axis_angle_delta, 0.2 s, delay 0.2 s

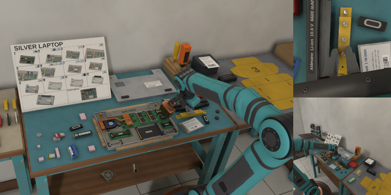R 415 -117 31, 4 -34 -94, -99 -13 0, 16. Camera -431 732 994, 65 -45 -62, -50 -86 11

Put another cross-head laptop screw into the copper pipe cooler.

position: -0.1 0.0 -0.3; gripper: 0.0
